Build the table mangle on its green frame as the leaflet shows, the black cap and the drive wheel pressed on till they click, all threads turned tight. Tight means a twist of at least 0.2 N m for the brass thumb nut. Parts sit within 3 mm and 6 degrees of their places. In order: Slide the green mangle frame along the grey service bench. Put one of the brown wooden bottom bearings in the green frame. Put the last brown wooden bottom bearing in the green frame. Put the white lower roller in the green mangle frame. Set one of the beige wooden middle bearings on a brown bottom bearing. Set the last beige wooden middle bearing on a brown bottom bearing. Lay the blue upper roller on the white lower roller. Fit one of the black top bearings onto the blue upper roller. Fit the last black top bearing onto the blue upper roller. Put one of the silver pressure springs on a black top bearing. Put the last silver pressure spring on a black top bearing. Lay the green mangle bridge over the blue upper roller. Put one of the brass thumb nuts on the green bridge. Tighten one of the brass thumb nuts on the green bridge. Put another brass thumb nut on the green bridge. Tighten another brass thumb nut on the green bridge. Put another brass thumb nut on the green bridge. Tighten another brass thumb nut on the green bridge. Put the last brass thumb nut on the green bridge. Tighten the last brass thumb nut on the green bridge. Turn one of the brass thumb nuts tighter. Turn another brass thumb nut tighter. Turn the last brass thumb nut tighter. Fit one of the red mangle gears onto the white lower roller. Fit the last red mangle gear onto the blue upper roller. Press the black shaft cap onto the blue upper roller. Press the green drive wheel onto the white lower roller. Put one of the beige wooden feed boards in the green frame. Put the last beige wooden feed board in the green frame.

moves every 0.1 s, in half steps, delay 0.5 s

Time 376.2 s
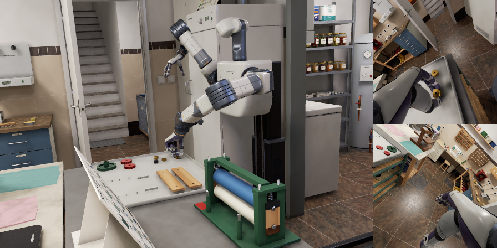C512 R479528800500600500407500464096t515488623i521606624m504606625r487607622l472604602e493462735 L482618639501600500558500418018t515470624i523438625m506437625r490460564l479461558e530535553

hold
Lr500499497l500500498
hold
L502494499l500499498
L501462495r499499498
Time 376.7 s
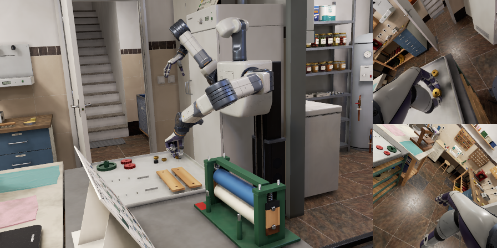C512 R479528800500600500407500464096t515488623i521606624m504606625r487607622l472604602e493462735 L482618639501600500558500418017t515470624i524439625m506437625r491460561l479460555e530535553

L505428485500498500500
L515414457500492500500
L525422428500488500500
L533432405500486500500
L536438398500486500500e616462449
L537442396500484500500e623470457
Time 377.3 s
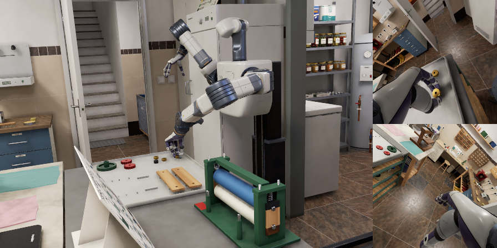C512 R479528800500600500407500464096t515488623i521606624m504606625r487607622l472604602e493462735 L483616639501600500558500418017t515470624i524439625m506437625r490459557l479459552e531534552

L538444397500484500500
L537446396499484498500
L537448396499484498500
L538450393499484498500
L537452391499484498500
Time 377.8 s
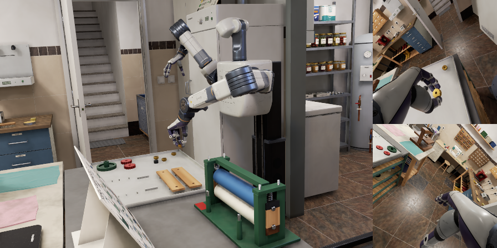C512 R479528800500600500407500464096t515488623i521606624m504606625r487607622l472604602e493462735 L488597622500600500565500424016t515470624i524439625m506437625r490458556l478459551e550522542

L538456390499484498500
L537458389499484498500
L537460389499484498500
L537462389500484500500
L539466388500482500500
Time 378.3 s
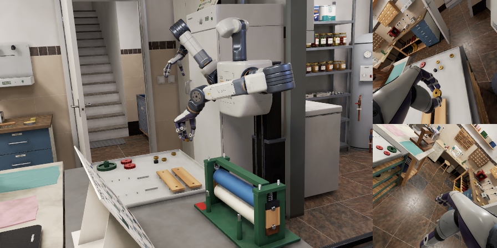C512 R479528800500600500407500464096t515488623i521606624m504606625r487607622l472604602e493462735 L497584597500600500575500433016t515470624i524439625m506437625r490458556l478459551e581522535

L540468385499482498500
L538470386499482498500
L538474386499484498500
L540476385499482498500t503484495i498509497r500499500l500500499e528520512
L540480385499482498500e519518510
